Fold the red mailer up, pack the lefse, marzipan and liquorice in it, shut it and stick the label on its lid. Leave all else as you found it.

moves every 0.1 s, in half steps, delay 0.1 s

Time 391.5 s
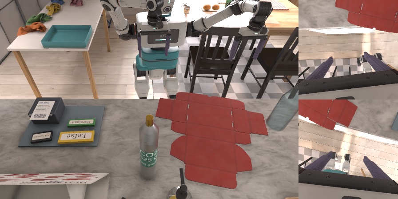C544 R506650486500600500401500487128e448597532 L628656490500600500401500487128e631611562

hold
R500496500 L500496500
R500488500e500488500 L500488500e500488500
R500476500e500474500 L500476500e500474500
R500464500e500464500 L500464500e500464500
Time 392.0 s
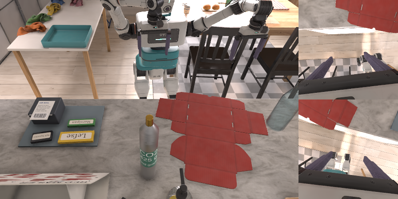C544 R506648486500600500401500487128e449596532 L628653490500600500401500487128e631610561

R500456500e502460499 L500454500e499458498
R500450500e503458501 L500450500e496456498
R500454500e501458502 L500456500e497458499
R500460500e500460500 L500460500e500460500
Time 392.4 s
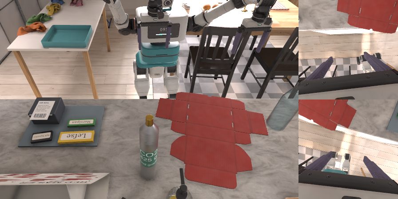C544 R506638486500600500401500487128e449588532 L628643490500600500401500487128e631601561

R500462500e499460498 L500460500e500460500
R500460500e500460500 L500460500e500460500
R500458500e500460500 L500460500e500460500
R500458500e500460500 L500458500e500460500
